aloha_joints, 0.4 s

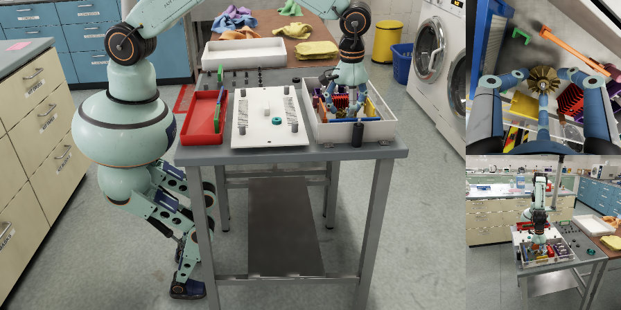R joints 17 41 69 4 59 -105, 571 -174 28, 0 0 -100, 5 100 0, 52, tips 0 -34 147, 29 17 147, -29 17 146. Torso joints 202. Base. Camera 276 -1119 513, -3 84 -54, 100 -1 -7
[0.290, 0.723, 1.212, 0.064, 1.032, -1.837, 0.37, 0.000, -0.034, 0.147, 0.029, 0.017, 0.147, -0.029, 0.017, 0.146, 0.202, 0.000, 0.000, 0.000]

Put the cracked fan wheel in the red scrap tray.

[0.290, 0.718, 1.211, 0.063, 1.038, -1.837, 0.26, 0.000, -0.024, 0.144, 0.017, 0.009, 0.142, -0.017, 0.009, 0.142, 0.202, 0.000, 0.000, 0.000]
